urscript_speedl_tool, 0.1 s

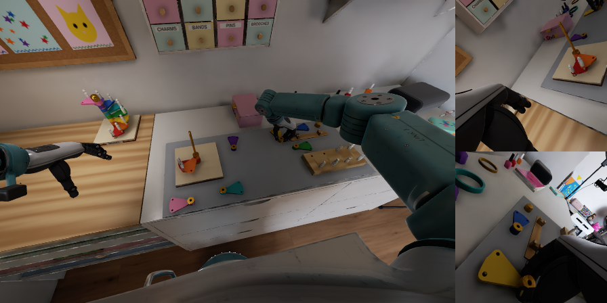R 241 513 479, 0 100 -1, 100 0 2, 15, tips 16 32 124, 24 61 125, 6 64 125. L -372 367 212, 0 100 0, -22 0 -98, 96, tips 15 12 123, 21 -106 124, 4 -106 125. Base. Head -12 52. Camera 538, 0 79 62, 100 0 0

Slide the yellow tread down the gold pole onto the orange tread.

speedl(in_tool([0.000, 0.000, 0.000, 0.00, 0.00, 0.00]), a=5) # right
rq_move(254) # right
set_thumb([0.000, 0.000, 0.000]) # right
set_index([0.000, 0.000, 0.000]) # right
set_middle([0.000, 0.000, 0.000]) # right
speedl(in_tool([0.000, 0.000, 0.000, 0.00, 0.00, 0.00]), a=5) # left
rq_move(0) # left
set_thumb([0.000, 0.000, 0.000]) # left
set_index([0.000, 0.000, 0.000]) # left
set_middle([0.000, 0.000, 0.000]) # left
set_base([0.000, 0.000, 0.00])
set_head([0.00, 0.00])
